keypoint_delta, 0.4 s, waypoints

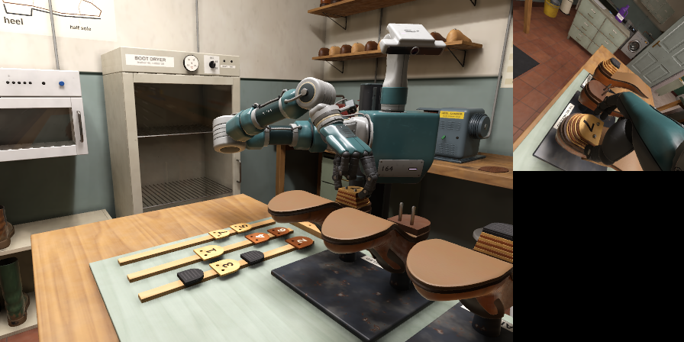R 207 197 682, 1 100 -2, 57 -2 -82, 54, tips 14 12 125, 24 81 126, 6 80 125, -10 41 61, -22 41 55. Base. Camera 1208, 0 23 97, 100 -1 0

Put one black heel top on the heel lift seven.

R471479502502499496497499503t500500500i499499500m500499500r500500504l501498504 B500500500
